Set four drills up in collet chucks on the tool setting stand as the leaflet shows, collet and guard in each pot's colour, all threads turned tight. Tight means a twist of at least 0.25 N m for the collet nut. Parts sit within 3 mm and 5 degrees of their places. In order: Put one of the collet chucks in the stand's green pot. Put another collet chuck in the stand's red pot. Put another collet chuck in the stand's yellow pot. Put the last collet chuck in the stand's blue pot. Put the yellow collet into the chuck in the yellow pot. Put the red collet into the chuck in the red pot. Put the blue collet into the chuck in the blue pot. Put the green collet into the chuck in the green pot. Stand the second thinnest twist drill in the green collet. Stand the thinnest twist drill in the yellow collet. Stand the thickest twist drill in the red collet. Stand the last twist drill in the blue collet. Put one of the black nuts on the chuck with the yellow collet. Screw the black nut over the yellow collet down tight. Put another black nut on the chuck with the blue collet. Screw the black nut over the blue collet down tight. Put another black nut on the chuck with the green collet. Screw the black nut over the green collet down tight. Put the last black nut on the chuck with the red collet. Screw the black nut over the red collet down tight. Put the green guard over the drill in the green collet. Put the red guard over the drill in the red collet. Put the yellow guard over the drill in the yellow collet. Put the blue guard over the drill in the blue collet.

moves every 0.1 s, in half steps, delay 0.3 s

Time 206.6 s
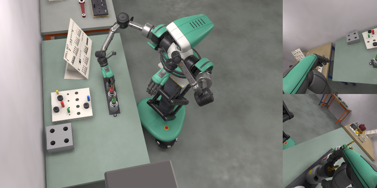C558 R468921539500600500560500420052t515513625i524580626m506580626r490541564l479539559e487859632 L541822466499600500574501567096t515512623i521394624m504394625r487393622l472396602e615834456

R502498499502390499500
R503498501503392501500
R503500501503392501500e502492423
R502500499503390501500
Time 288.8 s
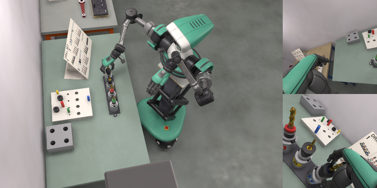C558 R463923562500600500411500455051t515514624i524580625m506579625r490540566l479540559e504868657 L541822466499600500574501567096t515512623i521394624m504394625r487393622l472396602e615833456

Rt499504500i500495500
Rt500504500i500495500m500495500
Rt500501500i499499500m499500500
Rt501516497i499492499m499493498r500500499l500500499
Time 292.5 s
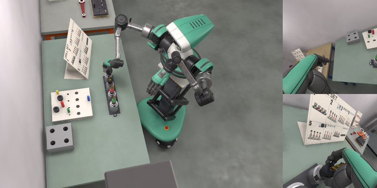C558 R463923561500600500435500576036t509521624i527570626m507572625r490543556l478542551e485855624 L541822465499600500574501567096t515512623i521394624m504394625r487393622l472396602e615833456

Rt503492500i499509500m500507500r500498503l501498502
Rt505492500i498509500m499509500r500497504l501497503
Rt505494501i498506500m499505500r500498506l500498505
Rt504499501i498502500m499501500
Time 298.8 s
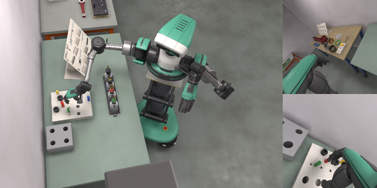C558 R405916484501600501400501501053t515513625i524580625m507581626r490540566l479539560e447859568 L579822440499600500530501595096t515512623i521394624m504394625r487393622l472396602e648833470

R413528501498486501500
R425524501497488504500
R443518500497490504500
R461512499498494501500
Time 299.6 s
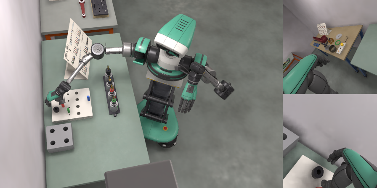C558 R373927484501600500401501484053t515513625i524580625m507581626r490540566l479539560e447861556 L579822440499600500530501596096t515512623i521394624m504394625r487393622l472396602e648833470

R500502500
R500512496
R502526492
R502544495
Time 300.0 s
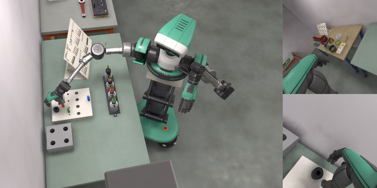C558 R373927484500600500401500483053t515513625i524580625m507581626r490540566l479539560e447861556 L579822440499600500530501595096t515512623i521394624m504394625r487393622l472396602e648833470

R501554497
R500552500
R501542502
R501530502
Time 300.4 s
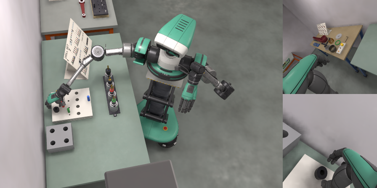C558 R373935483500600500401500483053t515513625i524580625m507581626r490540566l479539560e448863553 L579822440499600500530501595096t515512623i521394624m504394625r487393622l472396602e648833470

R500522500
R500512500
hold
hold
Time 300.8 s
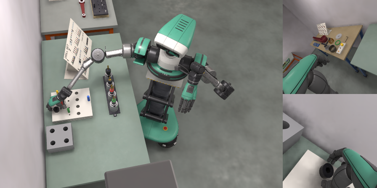C558 R373943483500600500401500483053t515513625i524580625m507581626r490540566l479539560e448866551 L579822440499600500530501595096t515512623i521394624m504394625r487393622l472396602e648833470

Rt500503500i500497500m500497500
Rt500505500i500495500m500495500
Ri500495500m500495500
Rt500505500i500495500m500494500
Rt500505500i500495500m500494500
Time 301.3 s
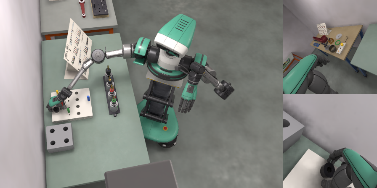C558 R373945483500600500401500483050t515514625i524579625m507579626r490540566l479539560e448867550 L579822440499600500530501595096t515512623i521394624m504394625r487393622l472396602e648833470

Rt500505500i500495500m500494500
Rt500500499i500495500m500494500
Rt501504499i500498500m500498499
Rt501512498i499496499m499496498r500500498l500500498
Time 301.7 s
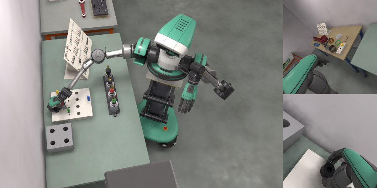C558 R373944483500600500401500483039t515519625i524573625m507572626r490540566l479539560e448867550 L579822440499600500530501595096t515512623i521394624m504394625r487393622l472396602e648833470

Rt502520496i499495498m499495497r500500497l501500497
Rt501520496i499493498m499493497
Ri499491498m500491497r500500497l501501497
Rt501517496r500500497
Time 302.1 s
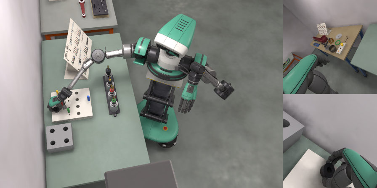C558 R373945483500600500401500483036t515520624i524571625m506570625r490540565l479539559e448867550 L579822440499600500530501595096t515512623i521394624m504394625r487393622l472396602e648833470

Rl500500498
Rr500500497l500500498
R500496500
R500478500500496500500t501517496r500501497l500501498
R504456500500492500500
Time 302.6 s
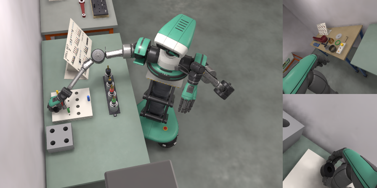C558 R373945483500600500401500483035t515522624i524572625m506571625r490540561l479540555e448867550 L579822440499600500530501595096t515512623i521394624m504394625r487393622l472396602e648833470

R517432497500486500500
R531418494500480500500r500501498l500501498
R551418489500476500500
R570426486502474499500
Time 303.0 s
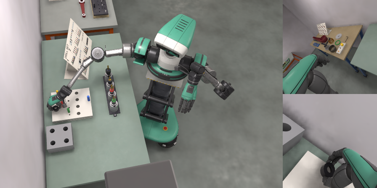C558 R374938483500600500402500479035t515522624i524572625m506571625r490541558l479540553e448865552 L579822440499600500530501595096t515512623i521394624m504394625r487393622l472396602e648833470

R581440482501472497500t500517496r499501499l500501500
R589452479501472497500
R594462479501474497500
R597470477500474500500
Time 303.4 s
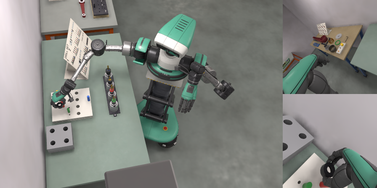C558 R386921480499600500408499461035t515522624i524571625m506571625r490542556l478541551e447861565 L579822440499600500530501595096t515512623i521394624m504394625r487393622l472396602e648833470

R600476478500474500500
R602480477501474497500
R602482477501472497500
R602486477501472497500
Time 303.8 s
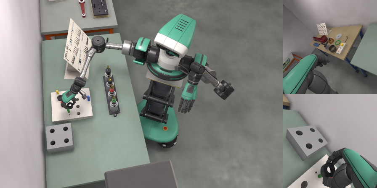C558 R406914476499600500417499444035t514522624i524571625m506571625r490542556l478542551e447862573 L579822440499600500530501595096t515512623i521394624m504394625r487393622l472396602e648833470

R602486477501474497500
R602484477502474499500
R600482478500474500500
R600482478499474498500e499484482 Le500500500
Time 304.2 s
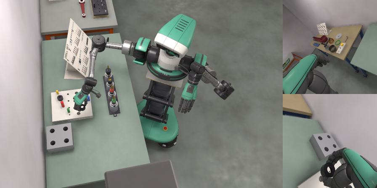C558 R428910471500600500430499428035t514522624i524571625m506571625r490542556l478542551e447862575 L579822440499600500530501595096t515512623i521394624m504394625r487393622l472396602e648833470

R602482477501474497500
R599482476502474499500
R600486478502474499500
R600484478499474498500
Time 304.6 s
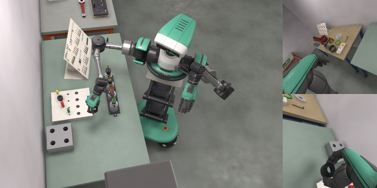C558 R450906466499600500445499416035t514522624i524571625m506571625r490542556l478542551e447860572 L579822440499600500530501596096t515512623i521394624m504394625r487393622l472396602e648833470

R600482478499474498500e504474459
R598482479499474498500t502517496m500491498r500501500
R591482478500476500500
R580486483500478500500
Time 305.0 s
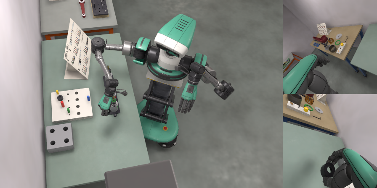C558 R472903462500600500463500407035t514522624i524571625m506571625r490542556l478542551e447857565 L579822440499600500530501596096t515512623i521394624m504394625r487393622l472396602e648833470

R561488486499484498500
R542492490499488498500
R520494495
hold
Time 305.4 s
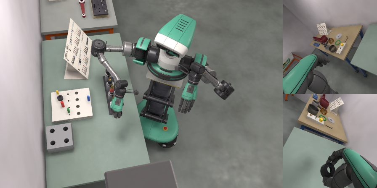C558 R491900458499600500480500402035t514521624i524571625m506571626r490543556l478542551e449851555 L579822440499600500530501595096t515512623i521394624m504394625r487393622l472396602e647833470

hold
R500500500
B499500499
B492497490
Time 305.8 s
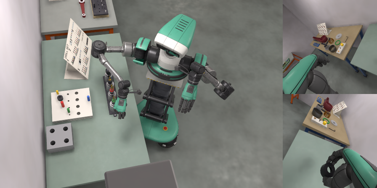C558 R495899457500600500483500401035t514521624i524571625m506571626r490543556l478542551e449850551 L579822440499600500530501595096t515512623i521394624m504394625r487393622l472396602e648833470

B480491473
B469487458
B463485450
B463485451
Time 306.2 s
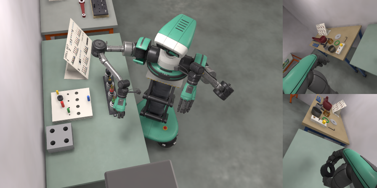C558 R493900460500600500481500402035t514522624i524571625m506571626r490543556l478542551e449850554 L577823441499600501532500595096t515512623i521394624m504394625r487393622l472396602e646833471

B470488461
B484494478
R506502483
hold
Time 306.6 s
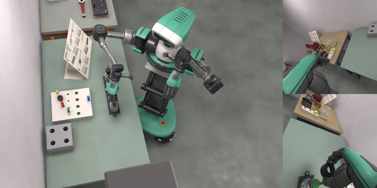C558 R478899492500600499467499406035t514521624i524571625m506571626r490543556l478542551e449850588 L558821463499600499545501589096t515512623i521394624m504394625r487393622l472396602e633833478

hold
hold
hold
hold
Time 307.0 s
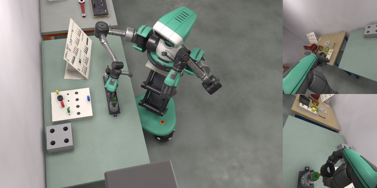C558 R478900494500600500465500406035t514521624i524571625m506571626r490543556l478542551e450850597 L557823461499600501547500588096t515512623i521394624m504394625r487393622l472396602e630834480

hold
hold
hold
R500500500
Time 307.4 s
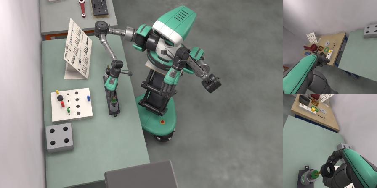C558 R477899496500600499465499406035t514521624i524571625m506571626r490543556l478542551e450850597 L556822464499600500547501588096t515512623i521394624m504394625r487393622l472396602e629833480

R502508503
R505518504
R504522503
R502522499
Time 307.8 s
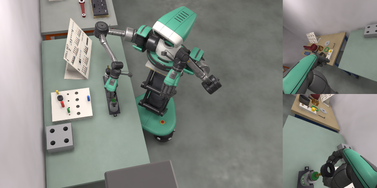C558 R478900495500600500465500406035t514521624i524571625m506571626r490543556l478542551e450850597 L556822463499600500547500588096t515512623i521394624m504394625r487393622l472396602e630834480

R501522497
R500524500
R499526503
R500530504
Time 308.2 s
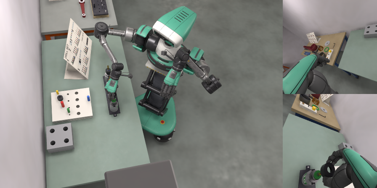C558 R478905495500600500465500406035t514521624i524571625m506571626r490543556l478542551e450851596 L557822463499600500547501588096t515512623i521394624m504394625r487393622l472396602e630833480

R501538502
R500544500
R500544500
R501536502
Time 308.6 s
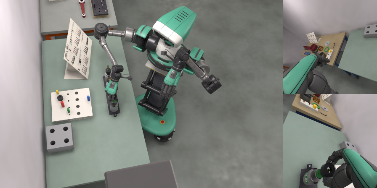C558 R478911495500600500465500406035t514521624i524571625m506571626r490543556l478542551e450853596 L556822463499600500547501588096t515512623i521394624m504394625r487393622l472396602e630833480

R501524502
R500516500
R500508500
hold
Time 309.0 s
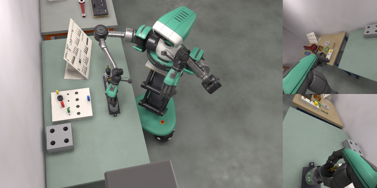C558 R478920495500600500465500406035t514521624i524571625m506571626r490543556l478542551e449856595 L556822463499600500547501588096t515512623i521394624m504394625r487393622l472396602e630833480

hold
R500502500500528500500e502492478
R498502501500558500500t502516497m500493498
R498502501500584500500
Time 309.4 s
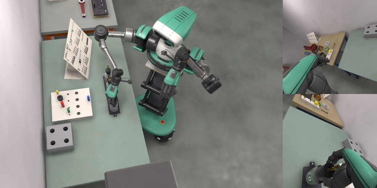C558 R478921495500600499465499406035t514521624i524570625m506570625r490543556l478542551e449857595 L557822463499600500547501588096t515512623i521394624m504394625r487393622l472396602e630833480

R497504499502602499500t503515498i498493499e518486405
R499502498502610499500
R500502500501610502500i498494499m500494498
R500504500501610502500t503515497e538506405
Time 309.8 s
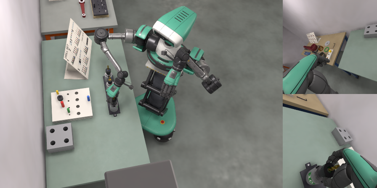C558 R478921496501600499426500433035t514521624i524570625m506570625r490543556l478542551e450855586 L557822463499600500547501588096t515512623i521394624m504394625r487393622l472396602e630833480

R500504500503610501500e547480412
R502504499503610501500e557456418 Le500500500
R501502497501612502500e556462432
R499502498500612500500e544484448
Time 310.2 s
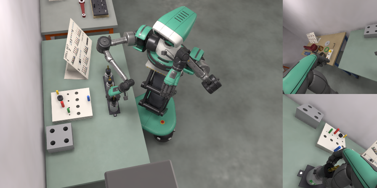C558 R478922496501600499400501509035t514520625i523570625m506570625r490543556l478542551e457855566 L557822463499600500547501588096t515512623i521394624m504394625r487393622l472396602e629833480

R499502498500610500500e534502458
R498502497500610500500
R498502497499612498500
R498502497499612498500
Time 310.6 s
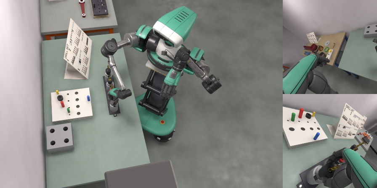C558 R478922496500600499439500579035t514521624i523571625m506571625r490543556l478542551e467848552 L557822463499600500547501588096t515512623i521394624m504394625r487393622l472396602e629834480

R498502497499610498500e485522511
R496502497499610498500
R496502497500610500500
R496502497500612500500
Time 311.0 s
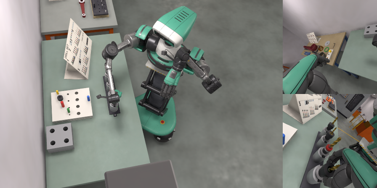C558 R478922495499600500517500599035t514522624i523572625m506571625r490543556l478542551e469853548 L557822463499600500547501588096t515512623i521394624m504394625r487393622l472396602e630833480

R496502497497612499500
R495502498497610499500t501512498
R495502498497610499500
R495502498497612499500
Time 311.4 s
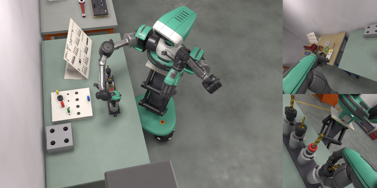C558 R478922495499600501584500554035t515522624i523572625m506571625r490543556l478542551e462855556 L557822463499600500547501588096t515512623i521394624m504394625r487393622l472396602e630833480

R496502500497610499500e473486598 Le500502500
R496502500499594498500
R496500500499572498500
R497500499497540499500
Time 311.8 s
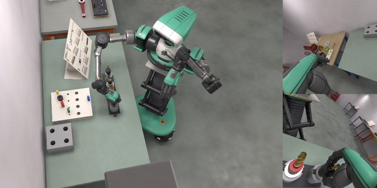C558 R478922495499600500597501475035t516522624i523572625m507571625r490543556l478542551e453855575 L557822463499600500547501588096t515512623i521394624m504394625r487393622l472396602e630833480

R497500499497514499500
hold
Rt499512497i499492498
R497502499t499509499i500494499m500495499
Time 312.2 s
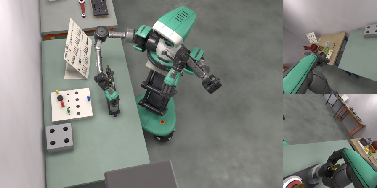C558 R478922495500600500578500437035t516521624i523572625m506571625r490543556l478542551e450852588 L557822463499600500547501588096t515512623i521394624m504394625r487393622l472396602e630833480

Rt500503500i500498500m500498500
Rt500499500i500501500m500501500
Rt500499500i499502500m500501500
Rt500498500i499502500m500502500
Rt500498500i499502500m500502500
Rt500495500i500505500m500506500r500499501l500499501
Rt500495500i500507500m500507500r500500503l500500503
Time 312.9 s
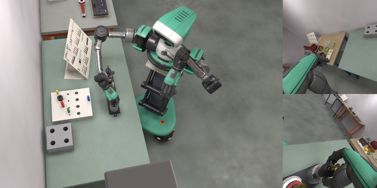C558 R478922495500600499577499437039t515520625i524574626m507572625r490543556l478542551e450852589 L557822463499600500547501588096t515512623i521394624m504394625r487393622l472396602e630833480

Ri501504500m500505500r500499504l500499504
Rr500499503l501498506
R500498500500496500500r500497504l501498503
R500498500501474502500i500499500r500498504
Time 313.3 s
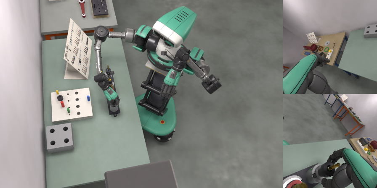C558 R477922495500600499577499437048t515516625i523579626m507578626r490542557l478542552e450852589 L556822463499600500547501588096t515512623i521394624m504394625r487393622l472396602e630833480

R500500500501444502500l500500502
R500500500502418499500r500500502
R502500499502400499500r500500502
R503500496500392500500r500500502l501500501
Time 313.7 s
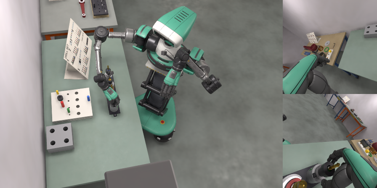C558 R477922495500600500582500443052t515514625i524580626m507580626r490540562l478540557e451853587 L557822463499600500547501588096t515512623i521394624m504394625r487393622l472396602e630833480

R503500498500390500500e541506401
R503498501503390501500l501499501
R501498502501392502500
R501500502501392502500
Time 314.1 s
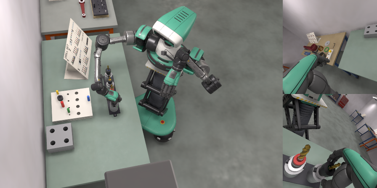C558 R477922495500600499599500510051t515514625i524580626m507580626r490540565l478540559e455856570 L556822463499600500547501588096t515512623i521394624m504394625r487393622l472396602e630833480

R500500500501390502500e541488447
R500498500502390503500
R501498502502390503500
R501498502501390502500
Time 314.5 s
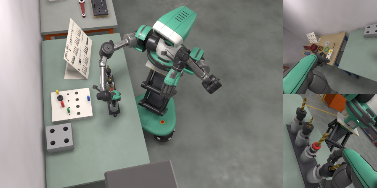C558 R478922495501600499560500580051t515514625i524580626m507580626r490540566l479539560e464856553 L557822463499600500547501588096t515512623i521394624m504394625r487393622l472396602e630833480

R499498503499390503500
R498498501499392503500e495464516
R498498501501392502500
R500498500501390502500
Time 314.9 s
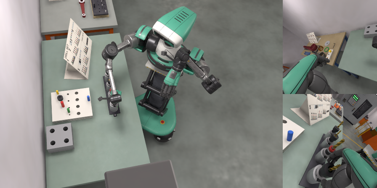C558 R478922495501600500481500598051t515514625i524580626m507580626r490540566l479539560e469852548 L557822463499600500547501588096t515512623i521394624m504394625r487393622l472396602e629834480

R500500500500392500500
R498500501500392500500
R499500503500392500500e466478570
R501498502500392500500
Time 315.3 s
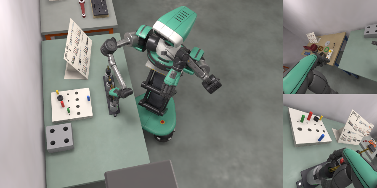C558 R478922495500600500415500553051t515514625i524580626m507580626r490540566l479539560e466845554 L557822463499600500547501588096t515512623i521394624m504394625r487393622l472396602e630833480

R501498502499392498500e457508595
R501500502499392498500e452538610
R498500501499394498500e459554610
R496500500499410498500
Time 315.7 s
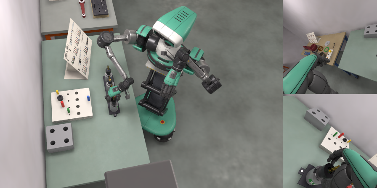C558 R478922495500600501404500473051t515514625i524580626m507580626r490540566l479539560e459841568 L556822463499600500547501588096t515512623i521394624m504394625r487393622l472396602e630833480

R496498500497430499500
R498498501497462499500
R499498498497488499500
hold
